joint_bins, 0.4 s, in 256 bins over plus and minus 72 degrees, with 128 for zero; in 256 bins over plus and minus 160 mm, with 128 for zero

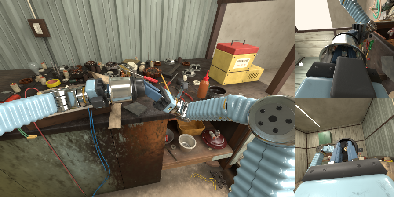R joints 6 16 6 118 103 101 46, 446 -77 194, 1 78 63, 100 -2 1, 21. L joints 2 10 16 106 79 71 142, 446 -16 191, -1 -100 8, 26 -8 -96, 20. Torso joints 255. Camera 59 -16 416, 81 -15 -57, -18 -98 0

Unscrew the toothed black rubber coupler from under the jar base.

130 134 127 116 117 138 114 97 129 125 126 130 129 129 163 29 128
